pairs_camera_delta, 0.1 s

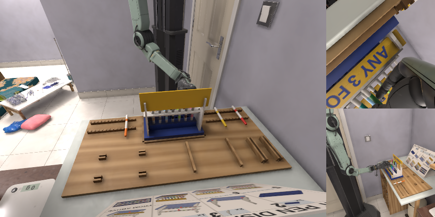R 39 -40 622, -69 22 -69, 72 36 -59, 4, tips 19 40 148, 22 73 151, 8 54 81, -13 49 73. Base. Camera 489, -1 -79 -62

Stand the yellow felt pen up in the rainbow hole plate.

position x=+17 y=-11 z=+4 rotation rx=+2.0 ry=-0.2 rz=-0.8 grip=-1 thumb thumb_x=+0 thumb_y=+0 thumb_z=+0 middle middle_x=+0 middle_y=-1 middle_z=+5 ring ring_x=+0 ring_y=-1 ring_z=+5 | base forward=+0 left=+0 turn_left=+0.0
